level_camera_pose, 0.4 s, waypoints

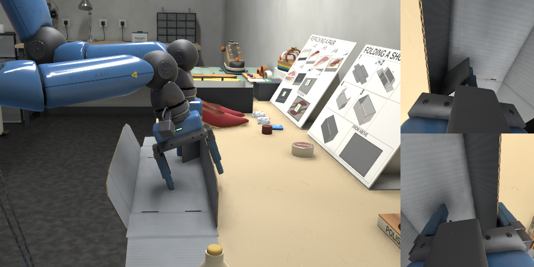R -6 328 857, 32 95 2, 94 -32 8, 93. L -40 330 1027, 0 100 0, -100 0 -7, 0. Camera 1158, 0 27 96, 100 -2 0
R499582464532595502594468508093 L490583507500600500400500493000

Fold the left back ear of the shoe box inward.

R499584464534594503594466508094 L494583502500600500400500493000
